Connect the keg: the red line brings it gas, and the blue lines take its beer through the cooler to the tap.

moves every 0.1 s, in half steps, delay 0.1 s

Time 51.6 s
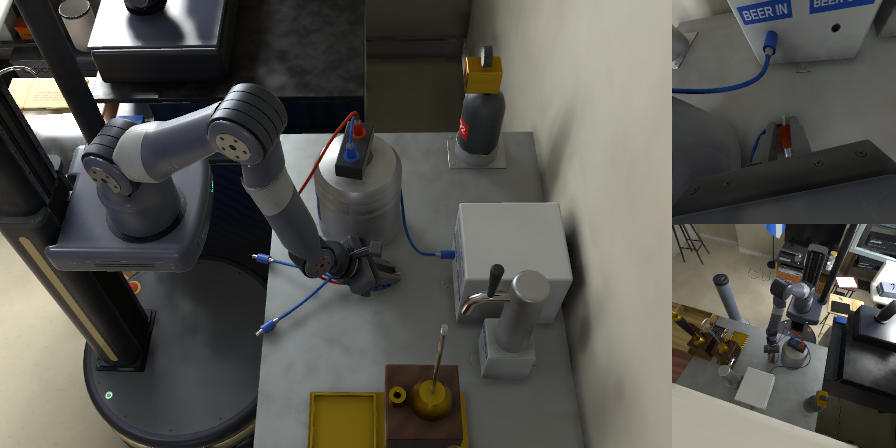C556 R515824438567572520529499404023e457700433

hold
hold
hold
hold
hold
R493492500
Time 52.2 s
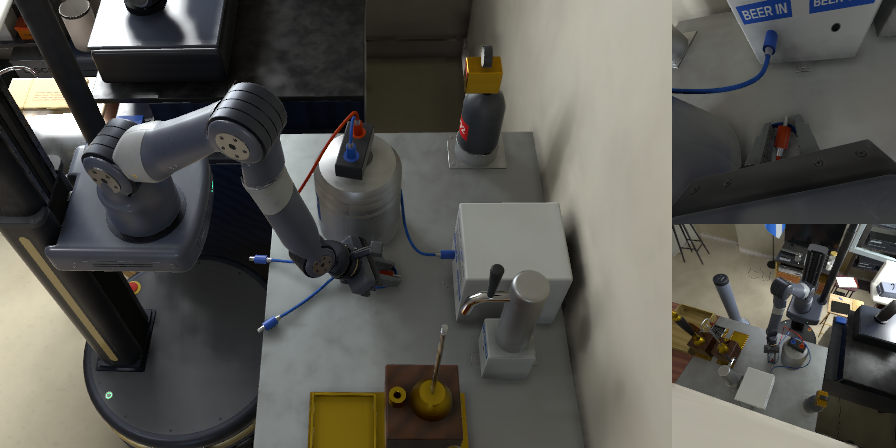C556 R515824437567572520529500404031e457700433

R485484495
R477474486502508503500
R470462474504516507500
R465458463506530513500
R464458450506544517500
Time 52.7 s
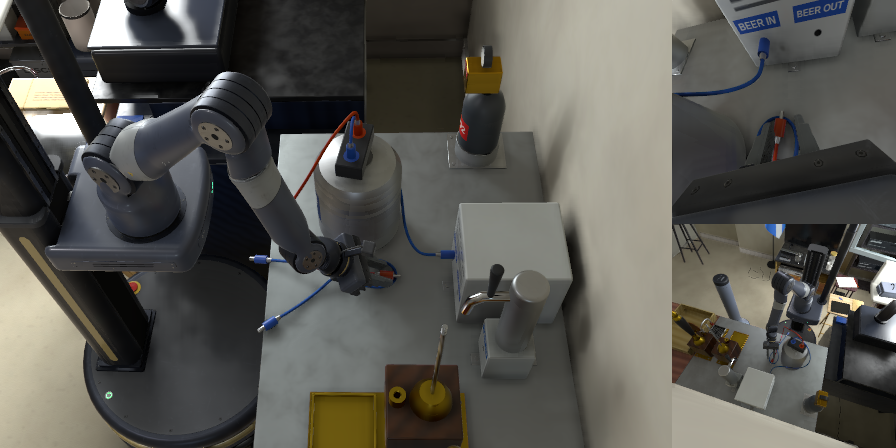C556 R509818433565574516521502402031e451694433

R465462444507556522500
R469470446507560522500
R478480462505546516500
R486492478503528508500
R489496486501522506500
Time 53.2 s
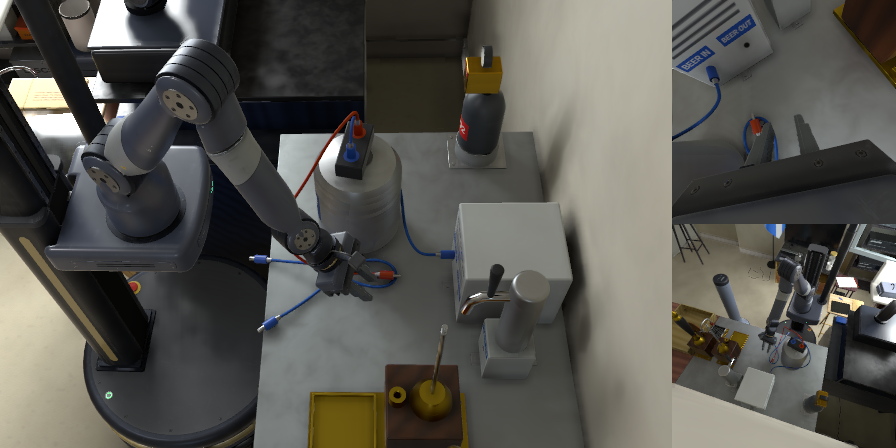C556 R502810421554584492475508404031e441683438

R489496490500520507500
R491494489499518506500
R489496490501518506500
R486498490501518506500
R488494484499522506500
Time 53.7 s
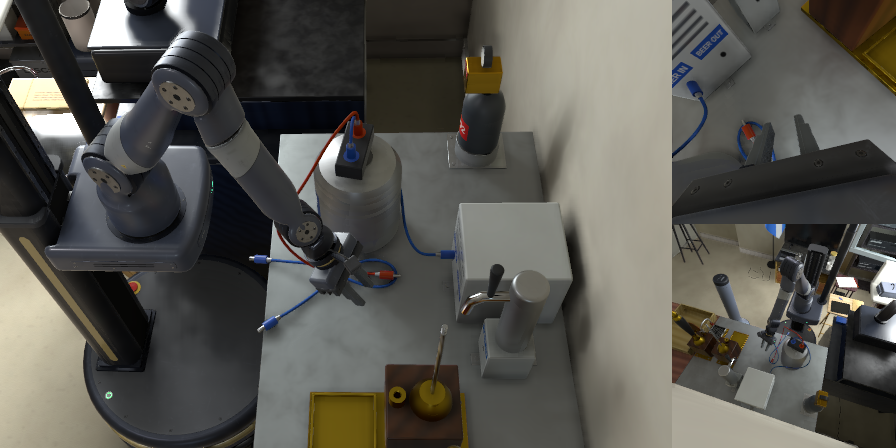C556 R499809418547587483457506410031e440681441

R487492480497528507500
R485492479496532505500
R485492479496532505500
R480492475494542506500
R469492470491556508500
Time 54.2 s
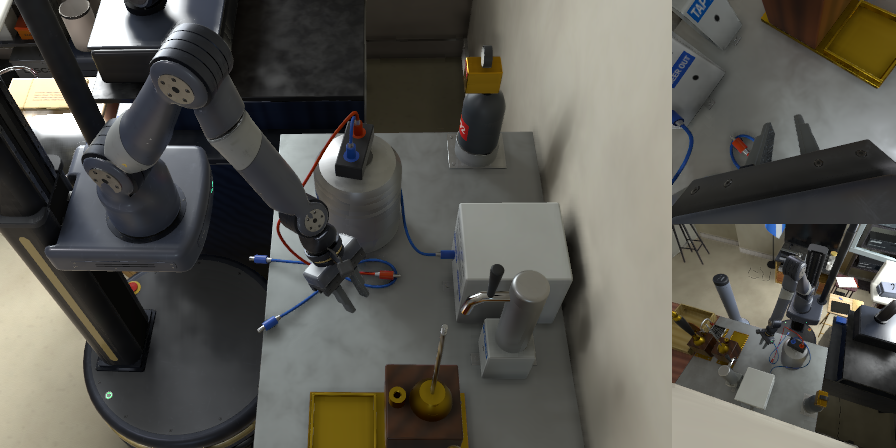C556 R495807413536588469434501425031e439680443

R462494465488566507500
R457496468487570506500
R455500474487570506500
R453502478486568504500
R448508485488570503500
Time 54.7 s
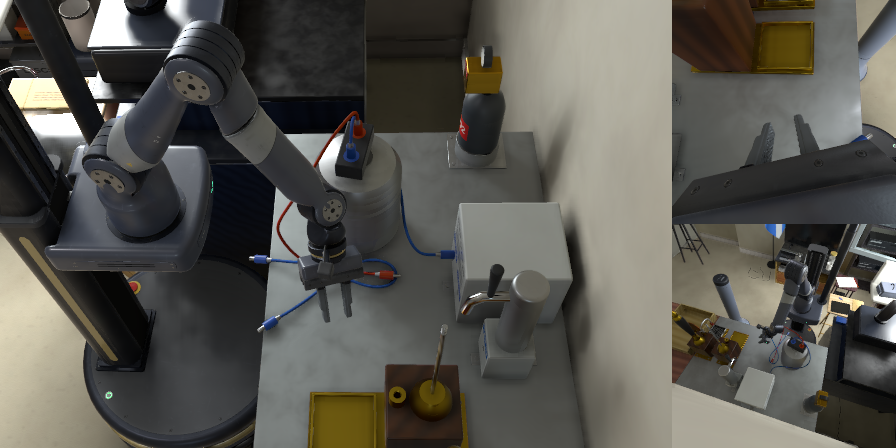C556 R484806405503585447403490479031e443682447

R446510493489570502500
R449512501489570502500
R453514511488570500500
R454516521488570500500
R456516528488570500500
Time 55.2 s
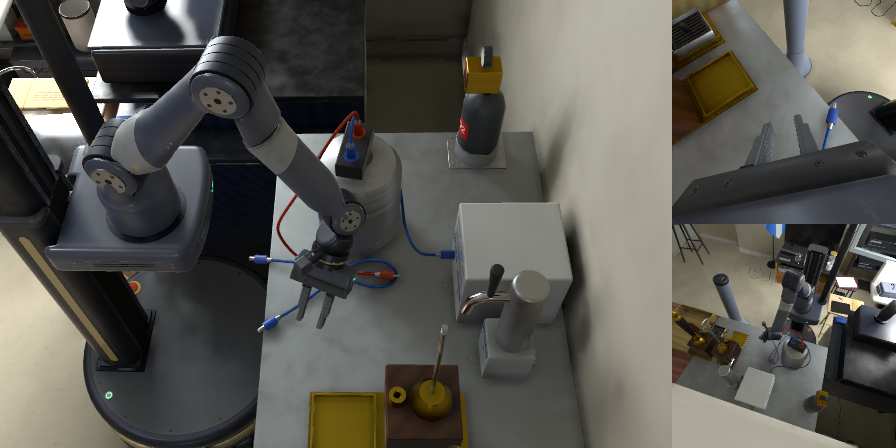C556 R471809405466578448411491544031e451688446

R458518531487566501500
R459520533487562501500
R461522529487554501500
R465524520489540502500
R473522510492526503500
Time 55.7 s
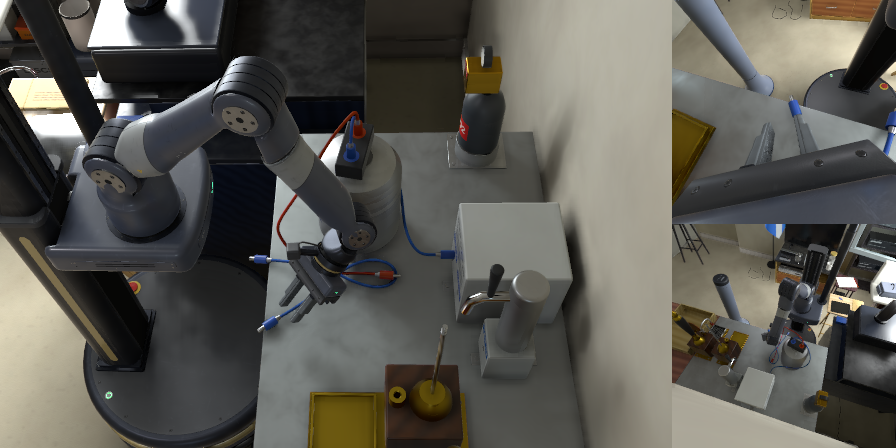C556 R460815413440572465448499586031e457696444

R479516501
R489508497500502500500
hold
hold
hold
hold
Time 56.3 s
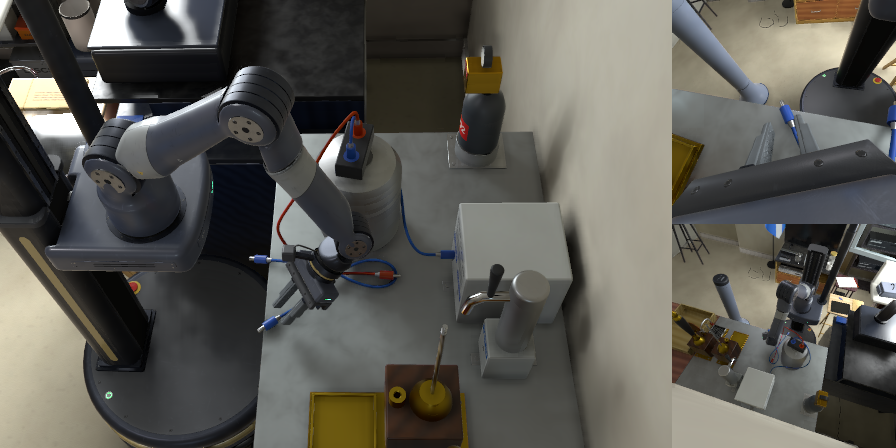C556 R457818414437571469455500590031e460700442

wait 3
R493504500500498500500
R488510500498494501500
R483516499498494501500
R477518498499494503500
R477520493
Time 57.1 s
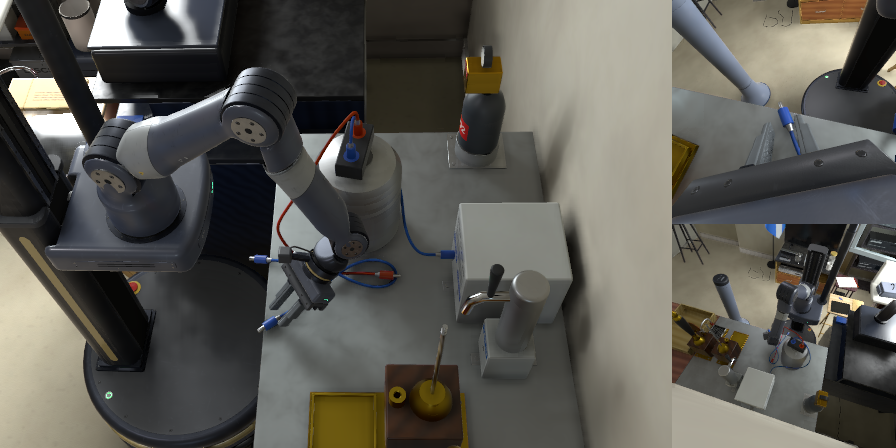C556 R454821413437570466452500588031e460701442

R481518493
R487514494
R491508496
hold
R497500499
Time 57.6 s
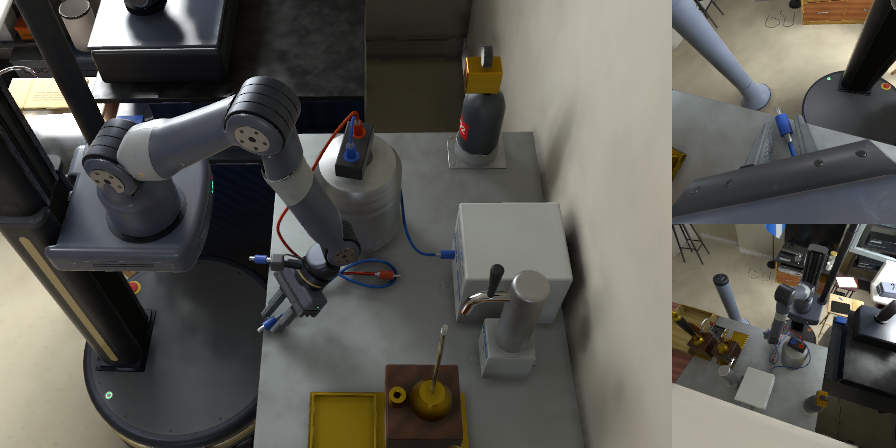C556 R451824412437569465451500587031e462703440

R499498498499500498469
hold
hold
R498500501
hold
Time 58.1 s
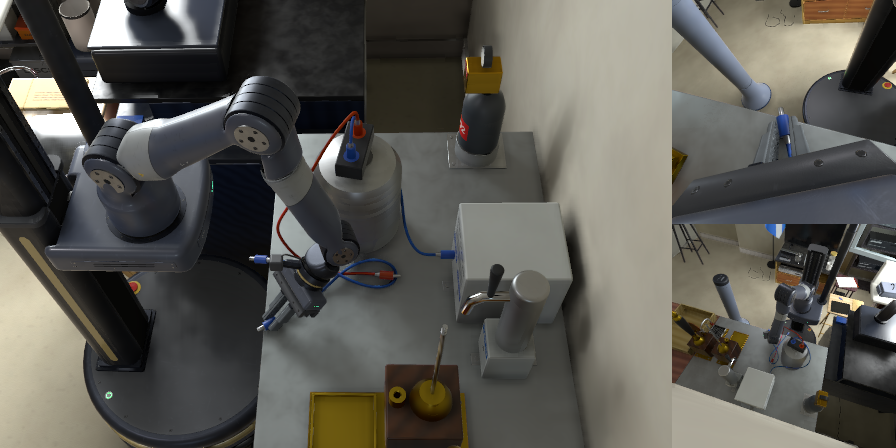C556 R451824412438570465451501587016e461703440

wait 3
R502492499502498499500
R506480499505496497500
R512458497510494494500
R517438494514488492500
R527416486516482492500
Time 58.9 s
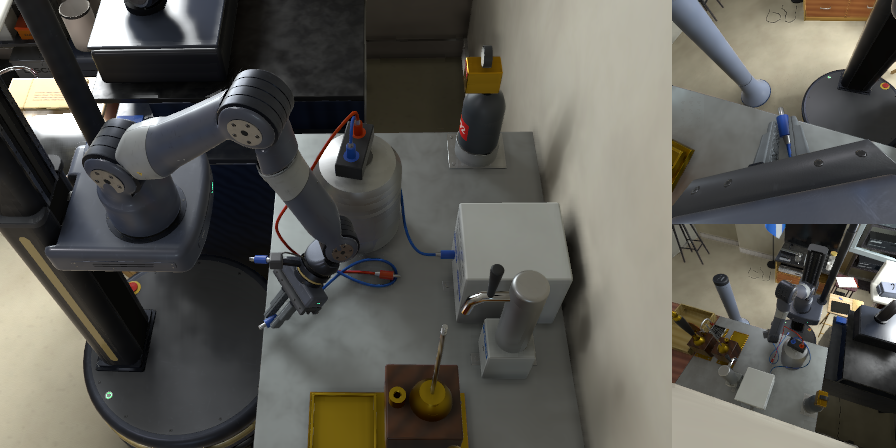C556 R452820412440573466449498586016e458698441

R534400479519476493500
R539394468521470496500
R540394458520464502500
R543398445518462510500
R542400436517460515500
